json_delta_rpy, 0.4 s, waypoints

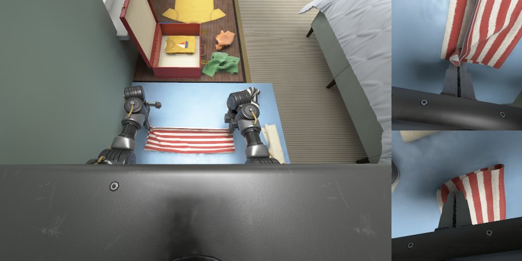R 451 -184 847, -25 1 -97, -97 0 25, 2. L 478 257 847, -26 -1 -97, -97 1 26, 2. Base. Head 0 66. Camera 113 0 1617, 40 0 -91, 0 -100 0

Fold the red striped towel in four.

{"right": {"position": {"x": -1.2, "y": 0.4, "z": 1.3}, "rotation": {"roll": 0.0, "pitch": -0.1, "yaw": -0.2}, "grip": 0.00}, "left": {"position": {"x": -1.8, "y": 0.3, "z": 1.4}, "rotation": {"roll": 0.0, "pitch": -0.3, "yaw": 0.0}, "grip": 0.00}, "base": {"forward": -0.1, "left": 0.0, "turn_left": 0.0}}
